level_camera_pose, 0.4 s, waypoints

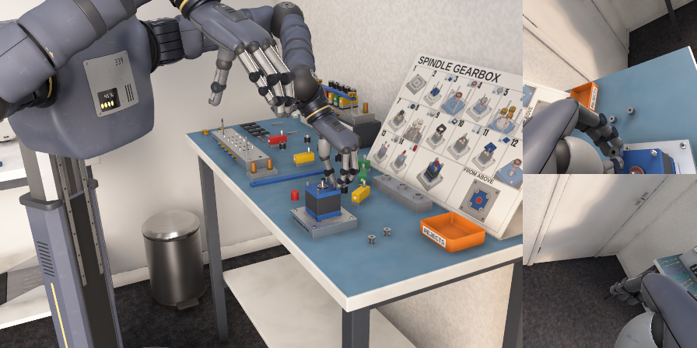R -25 192 730, 0 100 0, 87 0 -49, 96, tips 15 -12 123, 21 106 124, 4 106 125, -13 107 122, -28 104 102. L 138 467 1076, -1 100 0, -76 -1 66, 6, tips 14 -36 124, 24 -57 125, 6 -57 126, -10 -43 56, -22 -42 51. Base. Camera 575, -2 38 92, 100 5 0
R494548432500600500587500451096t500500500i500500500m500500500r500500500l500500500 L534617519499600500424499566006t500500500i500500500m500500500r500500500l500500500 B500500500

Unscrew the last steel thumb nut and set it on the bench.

L535617519499600500401499484000t502488497i499507497m500506497l501500500
